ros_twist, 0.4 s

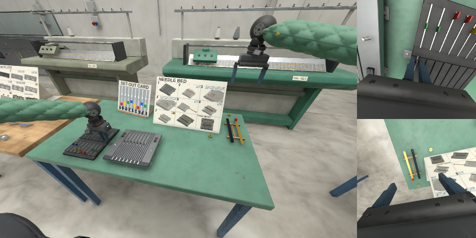R 803 -184 369, 0 0 -100, 0 100 0, 110. L 580 568 35, 0 0 -100, -1 100 0, 12. Base. Head 12 37. Camera 147 21 590, 78 16 -60, 20 -98 0

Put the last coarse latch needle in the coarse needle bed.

right_twist: {linear: {x: -0.001, y: 0.001, z: 0.001}, angular: {x: 0.00, y: 0.00, z: 0.00}}
right_gripper: {position: 0.110}
left_twist: {linear: {x: 0.000, y: 0.001, z: -0.005}, angular: {x: -0.01, y: 0.00, z: 0.00}}
left_gripper: {position: 0.000}
cmd_vel: {linear: {x: 0.000, y: 0.000}, angular: {z: 0.000}}
head: {pan: 0.00, tilt: 0.00}
